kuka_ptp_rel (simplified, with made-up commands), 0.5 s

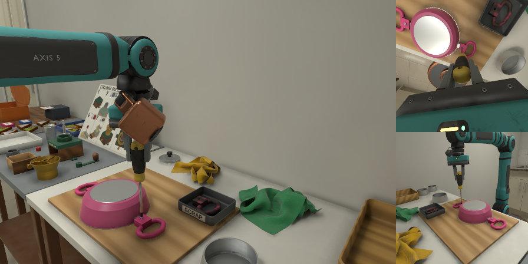R joints -18 -7 98 0 89 149, 555 160 201, 1 1 -100, 76 -65 0, 31. Camera 308 -393 440, 58 76 -29, 80 -60 2

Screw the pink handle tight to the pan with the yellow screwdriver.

PTP_REL {A1 0.00, A2 0.13, A3 -0.90, A4 0.11, A5 0.90, A6 -33.78}
GRIP(21.6)
